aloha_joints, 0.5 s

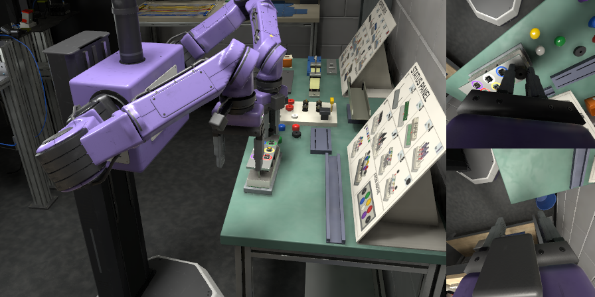R joints 123 64 83 114 -18 -133 7, 420 -259 182, 0 0 -100, 100 6 0, 70. L joints 130 29 65 113 -33 -89 62, 408 57 94, 1 0 -100, 59 81 0, 25. Torso joints 656. Camera 662 -1039 672, -29 82 -49, 95 31 -4
[2.275, 0.499, 1.133, 1.972, -0.568, -1.552, 1.086, 0.27, 2.153, 1.120, 1.450, 1.986, -0.321, -2.315, 0.119, 0.74, 0.656]

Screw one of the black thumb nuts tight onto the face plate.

[1.997, 0.575, 1.410, 1.970, -0.645, -1.817, -0.004, 0.24, 2.154, 1.119, 1.450, 1.986, -0.319, -2.316, 0.121, 0.74, 0.655]
